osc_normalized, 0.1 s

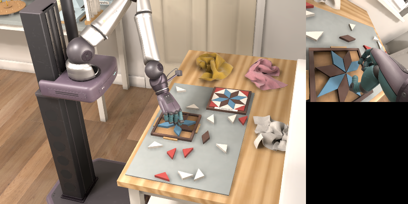R 458 -22 41, 0 0 -100, 76 -65 0, 22, tips 17 21 106, 17 72 107, 6 43 74, -10 40 66, -21 38 59. Base. Camera 891 -1338 1123, -30 76 -57, 94 32 -7

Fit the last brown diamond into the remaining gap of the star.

[0.140, -0.026, 0.001, 0.000, 0.003, 0.077, 0.53, 0.000, 0.000, 0.000, 0.000, 0.000, 0.000, 0.000, 0.000, 0.000, 0.000, 0.000, 0.000, 0.000, 0.000, 0.000, 0.000, 0.000, 0.000]
